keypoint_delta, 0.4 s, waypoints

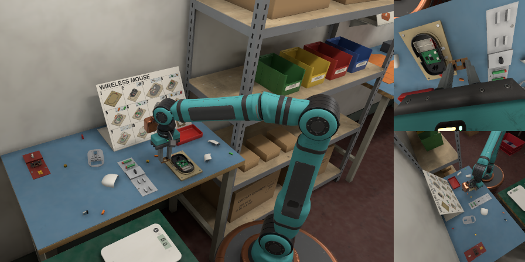R -57 959 1130, 0 100 -1, -82 -1 -57, 29. Camera 1829, 5 58 81, 100 -8 0

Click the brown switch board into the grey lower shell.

R555511553494500497508501507
